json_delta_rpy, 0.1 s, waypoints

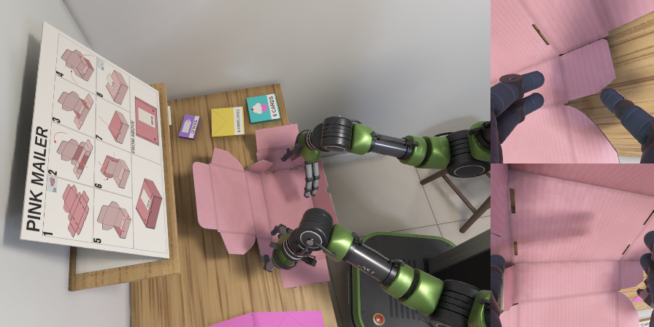R 546 -200 909, 19 35 -92, -54 82 19, 126, tips 0 -75 146, 12 74 146, -12 74 146. L 605 21 901, 30 -30 -91, 37 91 -18, 53, tips 0 36 146, 12 -34 146, -12 -35 146. Base. Camera 603 267 1966, 9 -42 -90, -99 -10 -5

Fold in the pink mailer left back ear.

{"right": {"position": {"x": 4.2, "y": 12.1, "z": -12.2}, "rotation": {"roll": -4.9, "pitch": 0.1, "yaw": 8.0}, "thumb": {"thumb_x": 0.0, "thumb_y": 0.6, "thumb_z": 0.0}, "index": {"index_x": 0.0, "index_y": -0.1, "index_z": 0.0}, "middle": {"middle_x": 0.0, "middle_y": 0.1, "middle_z": 0.0}}, "left": {"position": {"x": 2.4, "y": 4.3, "z": -1.2}, "rotation": {"roll": -1.2, "pitch": -1.6, "yaw": -3.8}, "grip": 0.43, "thumb": {"thumb_x": 0.0, "thumb_y": 0.5, "thumb_z": -0.2}, "index": {"index_x": 0.0, "index_y": -0.4, "index_z": 0.0}, "middle": {"middle_x": 0.0, "middle_y": -0.4, "middle_z": 0.0}}, "base": {"forward": -0.1, "left": -0.1, "turn_left": 0.0}}
